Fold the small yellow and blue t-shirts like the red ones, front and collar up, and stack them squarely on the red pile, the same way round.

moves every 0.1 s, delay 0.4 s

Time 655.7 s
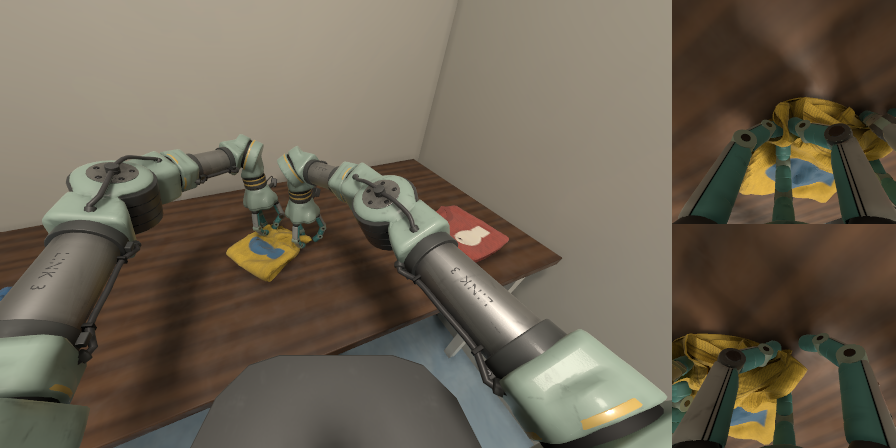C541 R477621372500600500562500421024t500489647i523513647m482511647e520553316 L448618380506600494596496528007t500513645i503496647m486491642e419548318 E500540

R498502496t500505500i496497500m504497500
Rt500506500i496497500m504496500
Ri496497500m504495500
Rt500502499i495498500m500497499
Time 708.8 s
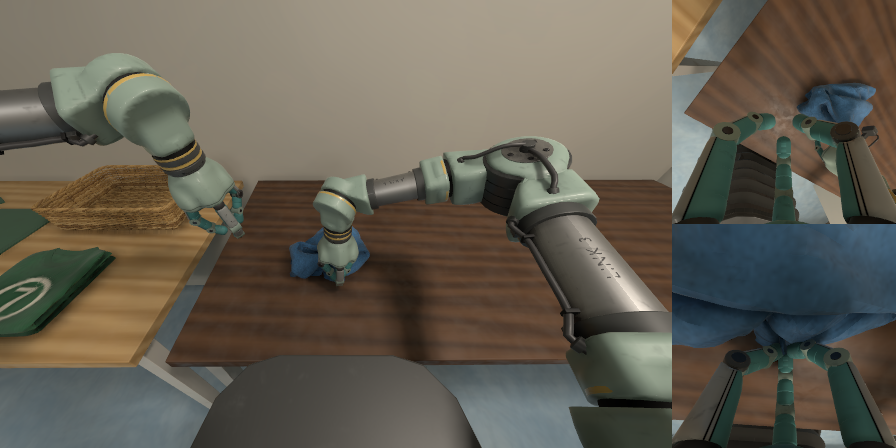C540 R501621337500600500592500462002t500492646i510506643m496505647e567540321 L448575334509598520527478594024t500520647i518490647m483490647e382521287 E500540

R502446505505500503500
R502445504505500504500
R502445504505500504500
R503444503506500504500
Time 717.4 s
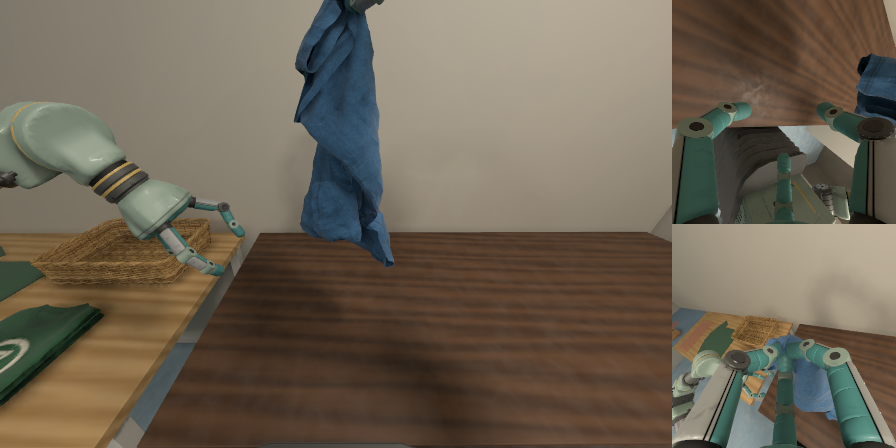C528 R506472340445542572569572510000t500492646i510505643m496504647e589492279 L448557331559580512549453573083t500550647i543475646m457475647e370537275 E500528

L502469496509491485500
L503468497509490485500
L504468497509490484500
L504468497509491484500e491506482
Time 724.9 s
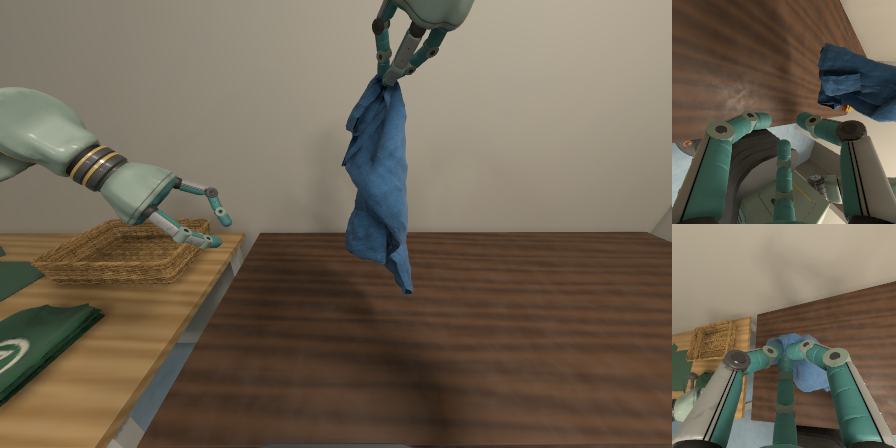C528 R521492352483566574565563459000t500492646i509505642m497504647e583488278 L447552334564575519546443568034t500525647i521487647m479487647e369537274 E500528

R503515501495520500500 L501515501497502509500
R503516501495520500500 L502518502497502510500e510492511
R503519501495520501500 L502521503497502512500
R505527502494519503500 L502528503497501515500
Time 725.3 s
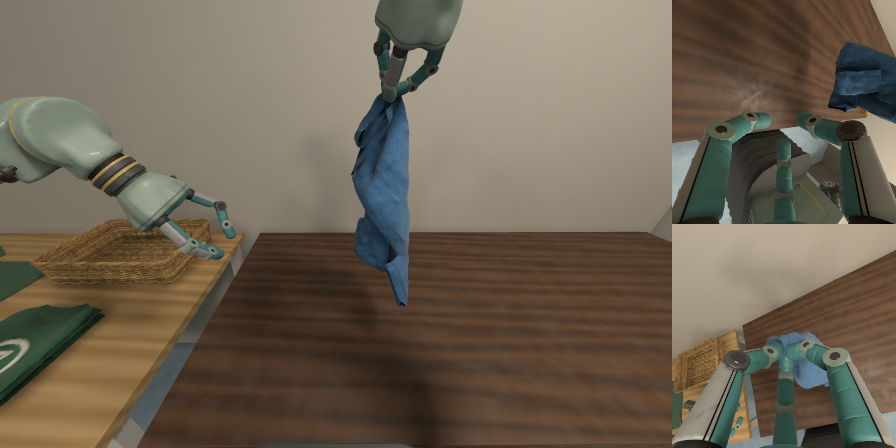C528 R523498353500569572553561441000t500492646i509505642m497505647e577486278 L447559334555582515554451568034t500525647i521487647m479487647e371536277 E500528

R506535502493517504500 L503535504497500517500
R505537502492514505500 L503537504498500518500
R504534501493512505500 L503533504498500516500
R502526500495510504500 L502525503498500513500
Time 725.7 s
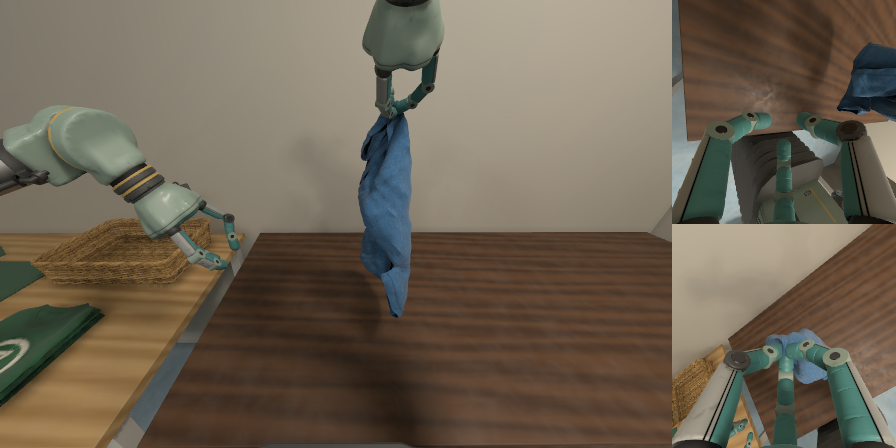C528 R524504353516574566536557427000t500492646i509505642m497505647e570485279 L447566335545589511561461568034t500525647i521487647m479487647e375533281 E500528

R501518498496507503500 L501517501499500509500
R501509498 L501508500
hold
L501499499
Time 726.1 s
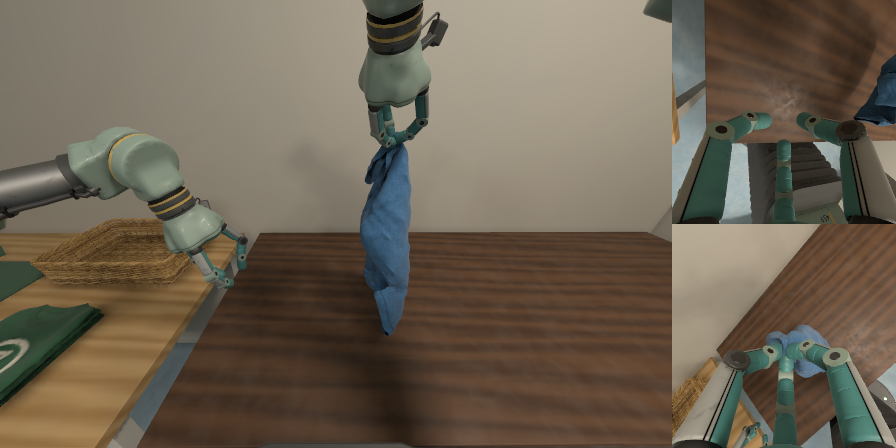C528 R525517354522580556520552417000t500492646i509505642m497504647e569488283 L447578337527596508568476569034t500525647i521487647m479487647e380532286 E500528

hold
hold
hold
hold
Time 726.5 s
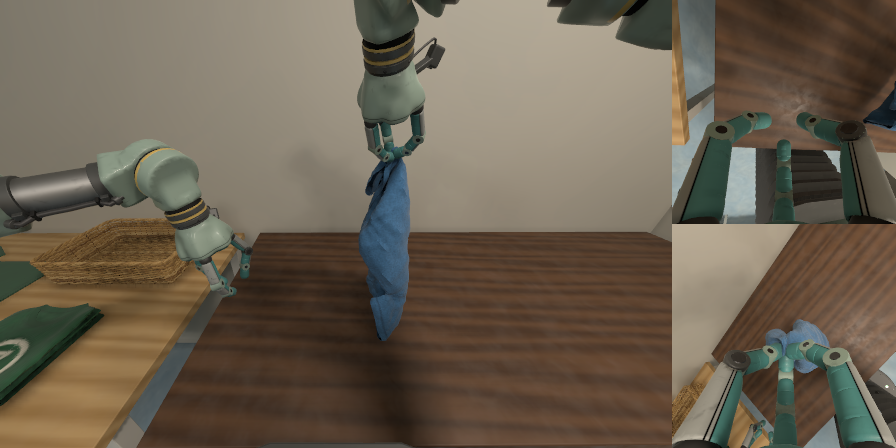C528 R525521354523582552515550415000t500492646i509505642m498504647e569489285 L447582337521598507569480570034t500525647i521487647m479487647e381532288 E500528

hold
hold
hold
hold
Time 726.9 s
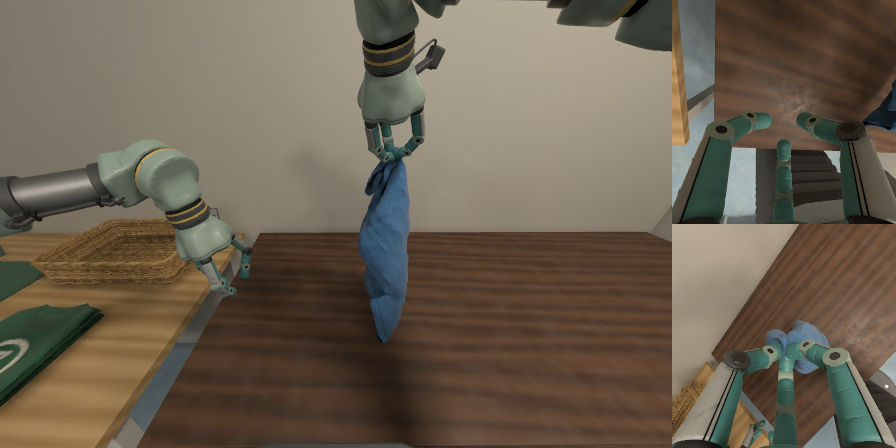C528 R525521354523582552515550415000t500492646i509505642m497504647e569489285 L447582337521598507569480570034t500525647i521487647m479487647e381532288 E500528

hold
hold
hold
R503506498499500501500
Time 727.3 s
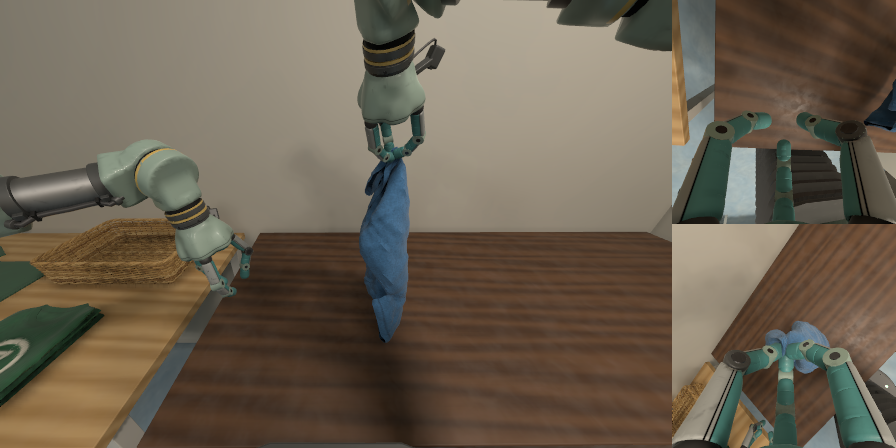C528 R525521354523582552515550415000t500492646i509505642m497504647e569489285 L447582337521598507569480570034t500525647i521487647m479487647e381532288 E500528

R505514498498500502500
R509524499497500504500
R513531499497500504500
R518536499496500504500
R522538499496499503500
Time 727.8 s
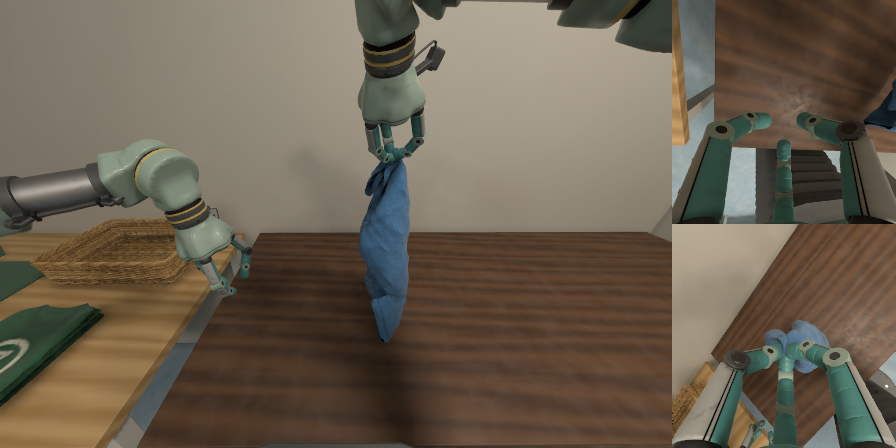C528 R526523354522583552515550414000t500492646i509505642m497504647e570490286 L447582337521597507569480570034t500525647i521487647m479487647e381532288 E500528

R527537499495500503500
R531535499495500502500
R534533499495500502500
R535532499495500501500
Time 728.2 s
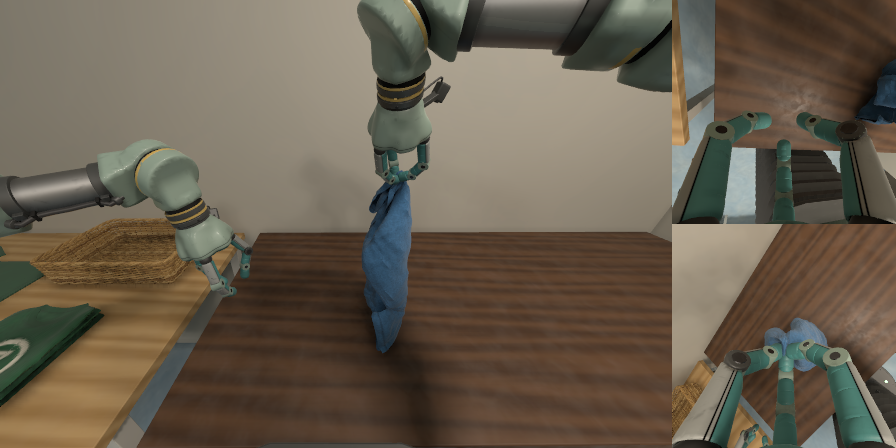C528 R531535354519586548513546412000t500493646i509505642m498504647e579496289 L447582337521598507569480570034t500525647i521487647m479487647e381532288 E500528

R535532499496500501500
R536532498496500501500
R535532499496500501500
R535531499495500501500
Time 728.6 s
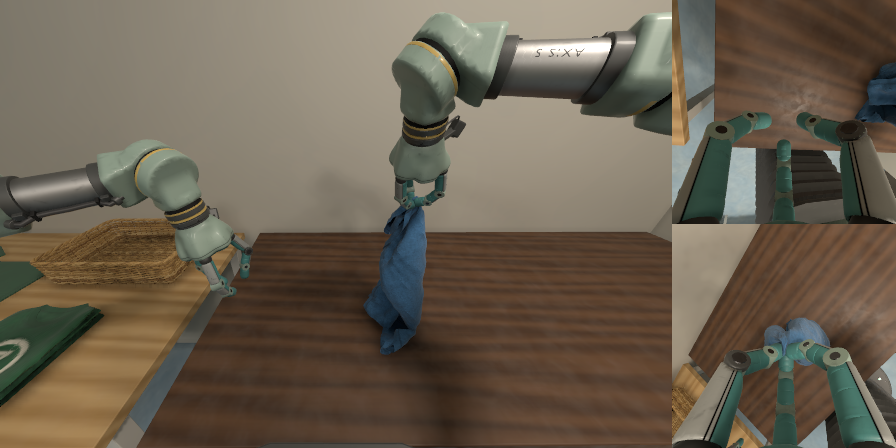C528 R540546354516588544512542410000t500493646i509505642m498504647e588501291 L447582337521598507569480570034t500525647i521487647m479487647e381532288 E500528

R535531499495499501500
R535531499495498501500
R535532499496498501500
R535531499496498500500
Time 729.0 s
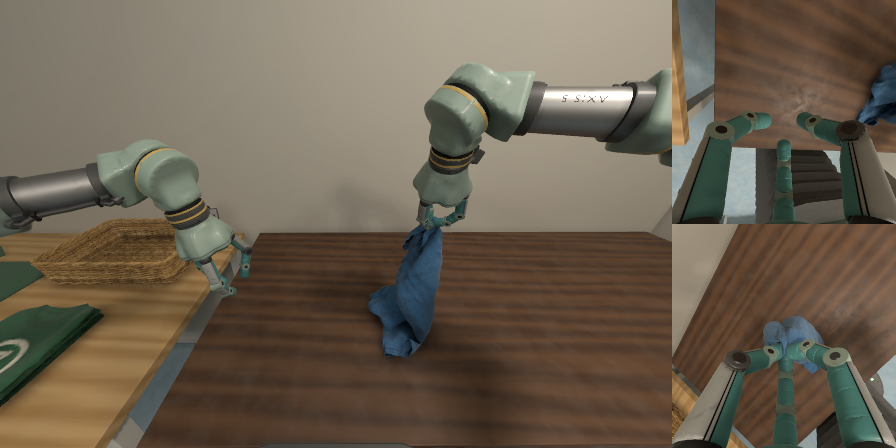C528 R553559354515591538512537408000t500493646i509505642m498504647e601510290 L446582337521598507569480570034t500525647i521487647m479487647e381532288 E500528

R536532499496498500500
R535531499495498500500
R535531499495497501500
R535530499496497501500
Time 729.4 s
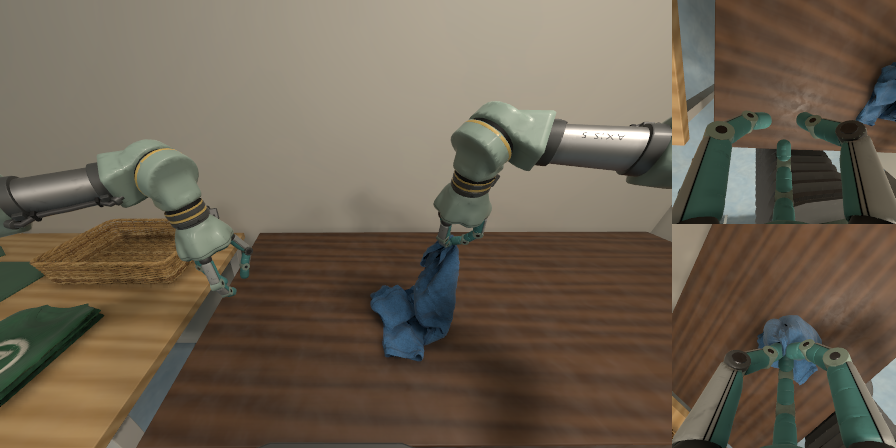C528 R565570354513593534513532406000t500493646i509505642m498504647e611518288 L446582337521598507569480570034t500525647i521487647m479487647e381532288 E500528

R536530499496498501500
R536530499496498500500
R536531499496497500500
R536530499496496499500
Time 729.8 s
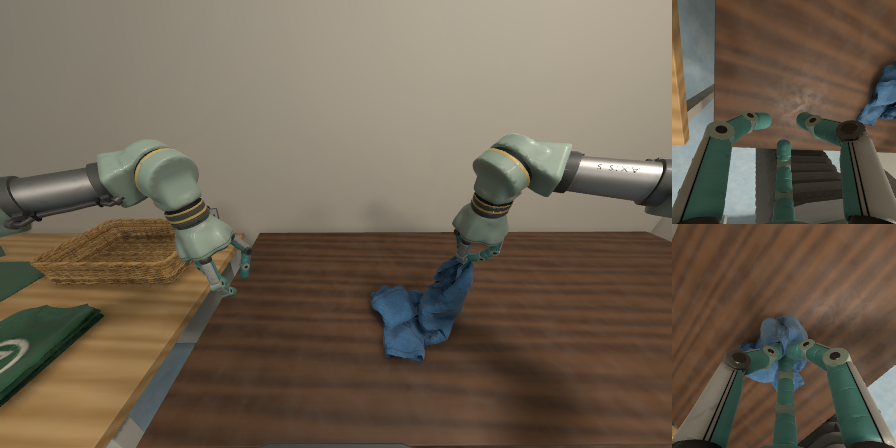C528 R577581354512595529516527405000t500493646i509505642m498504647e618526285 L446582337521598507569480570034t500525647i521487647m479487647e381532288 E500528

R536530499496496499500
R536530499496496499500
R536530499496496499500
R536530499496495499500
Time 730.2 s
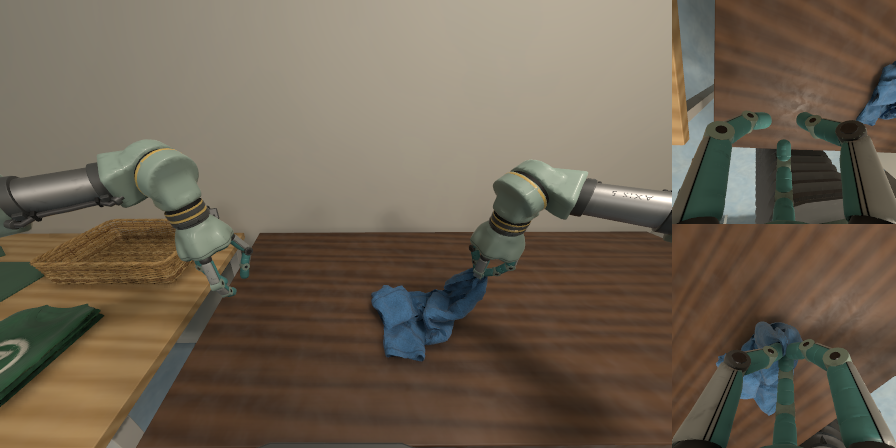C528 R590593354510596524519522404000t500493646i509505642m498504647e624534282 L446582337521598507569480570034t500525647i521487647m479487647e381532288 E500528

R536529499497495498500
R536529499497495498500
R536529499497495499500
R535529499496495499500
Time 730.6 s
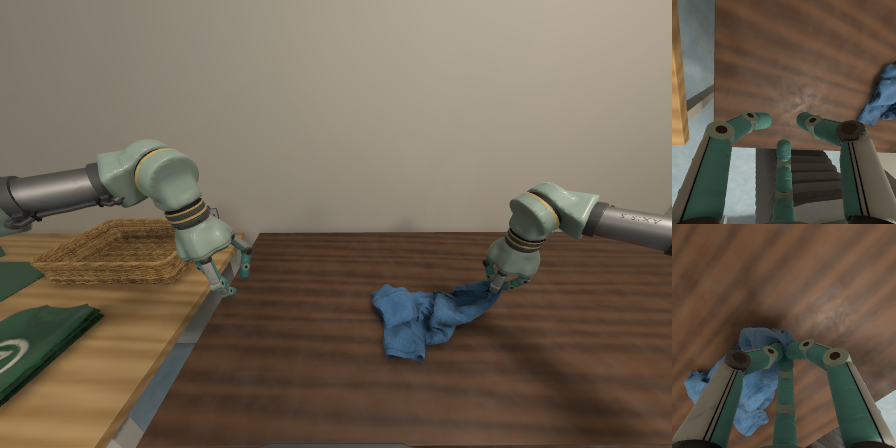C528 R602604354510597520525517405000t500493646i509505642m498504647e628540279 L446582337521598507569480570034t500525647i521487647m479487647e381532288 E500528

R532526499497496499500
R528522499497497499500
R521516499498498499500
R515510499499498499500
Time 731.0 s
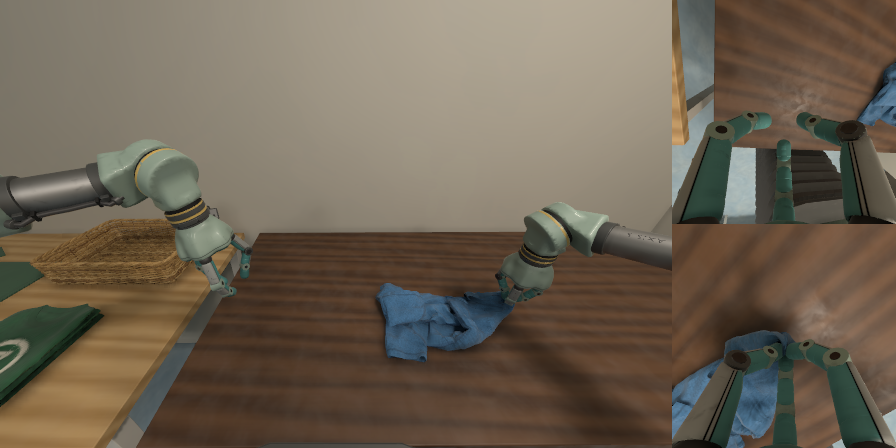C528 R615614354511598516531512406000t500493646i509505642m498504647e631545278 L446582337521598507569480570034t500525647i521487647m479487647e381532288 E500528

R508505499
hold
R500499499500500500500
hold
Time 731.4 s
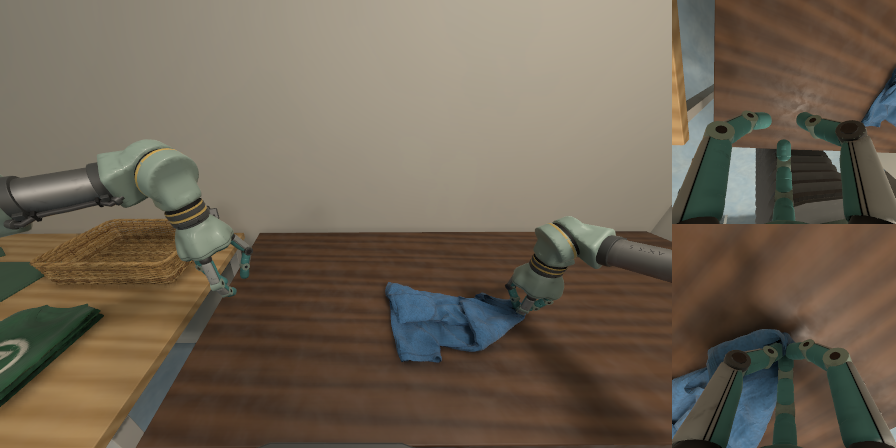C528 R623621354511598514534509406000t500493646i509505642m498504647e631549278 L446582337521598507569480570034t500525647i521487647m479487647e381532288 E500528

hold
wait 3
R498498500
hold
hold
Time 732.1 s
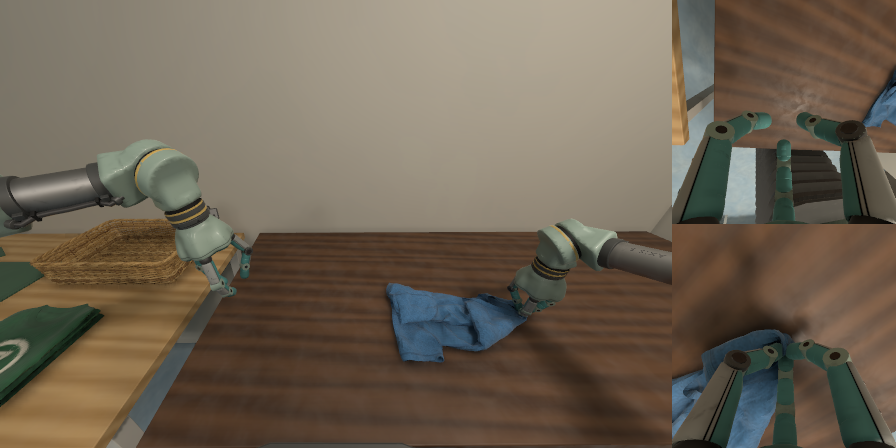C528 R624622354511598513534509406000t500493646i509505642m498504647e631549278 L446582337521598507569480570034t500525647i521487647m479487647e381532288 E500528

hold
E498502
E482514
E454535
E429555
E419563
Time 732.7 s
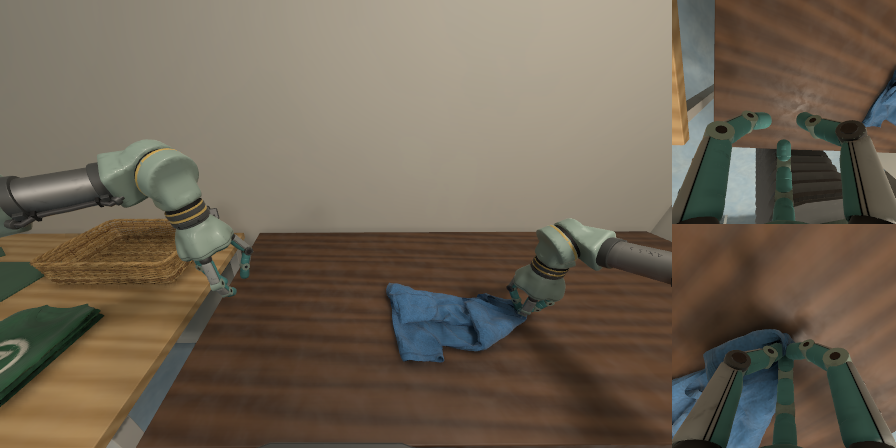C528 R624622354511598513534509406000t500493646i509505642m498504647e631549278 L446582337521598507569480570034t500525647i521487647m479487647e381532288 E500528

E433552
hold
hold
hold
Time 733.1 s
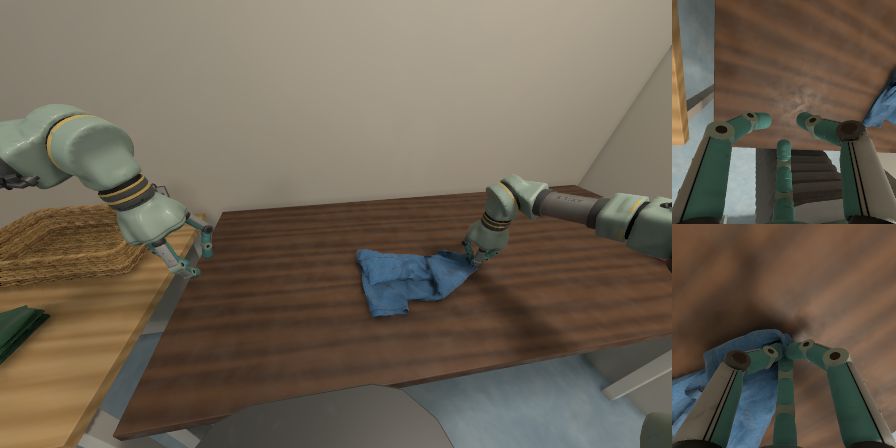C539 R590617381507598516556509417000t500493646i509505642m498504647e615545309 L421578323519598512550480584034t500525647i521487647m479487647e369527258 E486539

hold
hold
hold
hold
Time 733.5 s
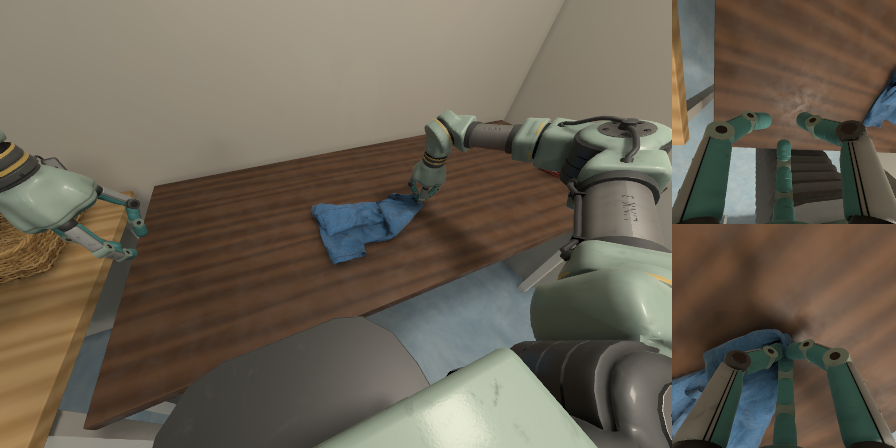C545 R567615393505598517567509426000t500493646i509505642m498504647e602542325 L409575312517598514538480590034t500525647i521487647m479487647e366525241 E478545

R500500499t500528479i473485478m532479465
R501501500t500513490i486492491m516488483
R501502501t500492499i504503502m491502497
R502501501t500483501i512508505m480509500
R501499501t500482501i514509505m477511502
R501496501t500488501m485508503
R501493501t500497500i504502501m494503501
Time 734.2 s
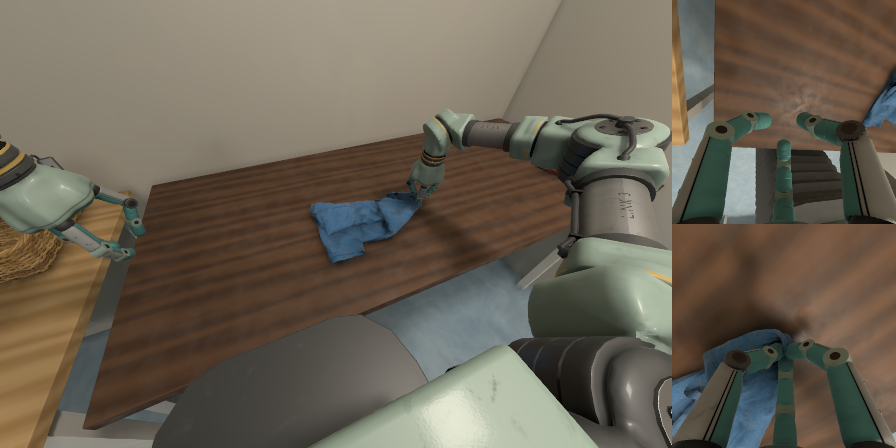C545 R567615393505598517567509426000t500492645i509505642m498503646e602543325 L409575311517598514538480590034t500525647i521487647m479487647e366525241 E478545

R501491501
R502488501t500502500i496498499m503499499
R502487501t500505498i492495496m508496497
R501489501t500500501i501500500m500500501
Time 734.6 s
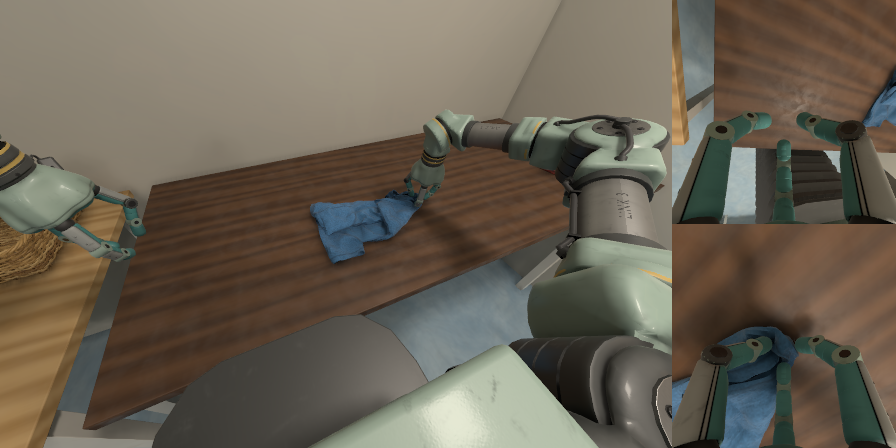C545 R568616394505598516567509426034t500474646i521512646m479512646e602543326 L409575311517598514538480590034t500525647i521487647m479487647e366525241 E478545

Rt500499501i503502501
Rm496502502
hold
hold
